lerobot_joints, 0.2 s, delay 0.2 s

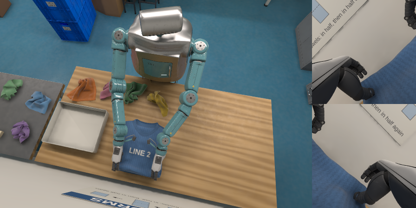R joints 69 -1 -37 34 -9 -30 44, 799 -115 886, 48 0 -88, 88 0 48, 42, tips 15 19 124, 21 75 125, 4 75 125. L joints 79 3 -77 31 11 -29 68, 801 111 887, 48 0 -88, -88 1 -48, 42, tips 15 -19 124, 21 -76 125, 4 -76 125. Torso joints 270. Base. Camera 786 126 1982, -36 -8 -93, -19 98 -1
{"right_j1.pos": 69.2, "right_j2.pos": -1.4, "right_j3.pos": -37.0, "right_j4.pos": 33.9, "right_j5.pos": -8.6, "right_j6.pos": -30.5, "right_j7.pos": 44.4, "right_grip.pos": 43, "right_thumb_x.pos": 15.1, "right_thumb_y.pos": 18.7, "right_thumb_z.pos": 124.5, "right_index_x.pos": 21.0, "right_index_y.pos": 75.4, "right_index_z.pos": 125.3, "right_middle_x.pos": 3.8, "right_middle_y.pos": 75.4, "right_middle_z.pos": 125.4, "left_j1.pos": 79.2, "left_j2.pos": 3.1, "left_j3.pos": -77.2, "left_j4.pos": 31.0, "left_j5.pos": 10.6, "left_j6.pos": -29.3, "left_j7.pos": 67.6, "left_grip.pos": 44, "left_thumb_x.pos": 15.2, "left_thumb_y.pos": -18.6, "left_thumb_z.pos": 124.4, "left_index_x.pos": 21.0, "left_index_y.pos": -75.9, "left_index_z.pos": 125.5, "left_middle_x.pos": 3.7, "left_middle_y.pos": -76.0, "left_middle_z.pos": 125.3, "t1.pos": 269.7, "forward.pos": 0.0, "left.pos": 0.0, "turn_left.pos": 0.0}

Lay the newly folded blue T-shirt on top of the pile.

{"right_j1.pos": 69.1, "right_j2.pos": -1.0, "right_j3.pos": -36.9, "right_j4.pos": 35.4, "right_j5.pos": -7.9, "right_j6.pos": -31.6, "right_j7.pos": 43.7, "right_grip.pos": 46, "right_thumb_x.pos": 15.3, "right_thumb_y.pos": 17.3, "right_thumb_z.pos": 124.5, "right_index_x.pos": 21.0, "right_index_y.pos": 76.3, "right_index_z.pos": 125.3, "right_middle_x.pos": 3.8, "right_middle_y.pos": 76.4, "right_middle_z.pos": 125.3, "left_j1.pos": 79.5, "left_j2.pos": 3.8, "left_j3.pos": -77.1, "left_j4.pos": 32.7, "left_j5.pos": 11.2, "left_j6.pos": -30.3, "left_j7.pos": 67.1, "left_grip.pos": 47, "left_thumb_x.pos": 15.5, "left_thumb_y.pos": -17.4, "left_thumb_z.pos": 124.4, "left_index_x.pos": 21.0, "left_index_y.pos": -76.9, "left_index_z.pos": 125.5, "left_middle_x.pos": 3.7, "left_middle_y.pos": -76.9, "left_middle_z.pos": 125.2, "t1.pos": 269.7, "forward.pos": 0.0, "left.pos": 0.0, "turn_left.pos": 0.0}
